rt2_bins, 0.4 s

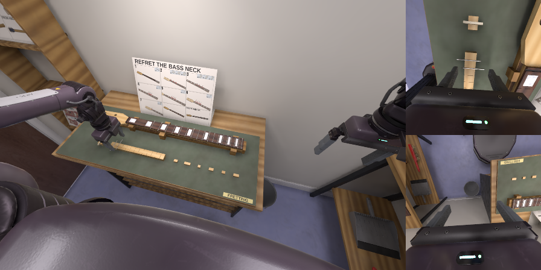R 420 -291 304, 0 0 -100, 0 100 0, 110. L 402 522 62, 0 0 -100, 100 2 0, 72. Base. Head 16 54. Camera 125 21 680, 56 16 -82, 27 -96 0

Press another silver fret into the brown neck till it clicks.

0 128 128 128 128 128 128 0 127 129 127 128 128 128 87 128 128 128 128 128
